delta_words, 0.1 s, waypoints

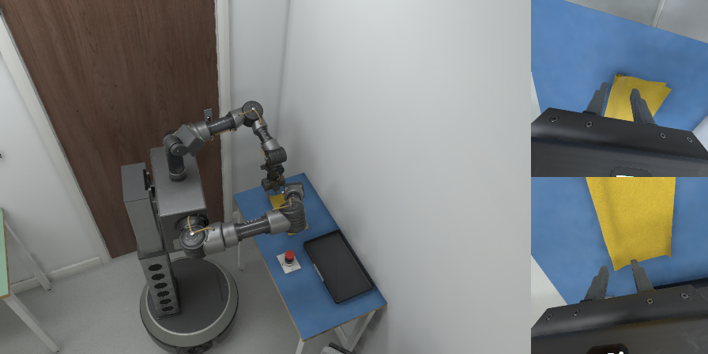R 203 1767 1173, 0 100 0, 91 0 41, 40. L 116 1768 1371, 0 100 0, 91 0 40, 40. Base. Camera 2597, 4 77 64, 100 -5 0

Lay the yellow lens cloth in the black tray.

R left 2 down 36 near 6 cw 1 L down 34 near 2 cw 1 B500500500
